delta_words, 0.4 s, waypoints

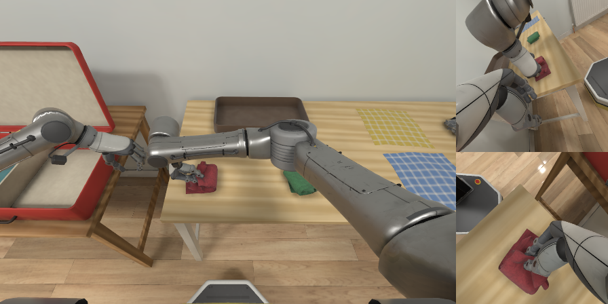R -109 606 381, 70 71 9, -70 70 -9, 3, tips 16 37 135, 25 56 136, 6 57 136, -12 52 132. L -327 533 375, -1 100 0, -96 -1 -27, 36, tips 14 -24 135, 25 -77 136, 6 -77 135, -12 -77 131. Base. Head 0 50. Camera 1467, 0 77 64, 100 0 0

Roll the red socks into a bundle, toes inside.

R open 13t500499499i500516500m500511500r500514500 L right 0 close 1t500501499i500500500m500500500r500500500 B500500500
